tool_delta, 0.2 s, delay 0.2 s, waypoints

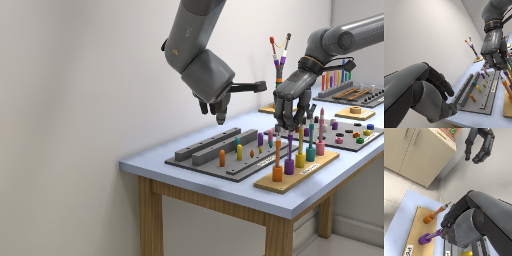R 243 359 1257, -3 100 5, -85 0 -53, 0, tips 17 39 123, 24 54 123, 6 54 124, -13 42 57. L 56 284 1093, 10 86 50, 8 50 -86, 14, tips 17 -32 124, 25 -62 124, 6 -62 125, -14 -63 121. Camera 491, 0 28 96, 100 1 0

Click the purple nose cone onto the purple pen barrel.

R499501493500500500501t500505499i500497499m500497499r500499500 L500499500500500499499t500500499i500500501m500500500r500500500
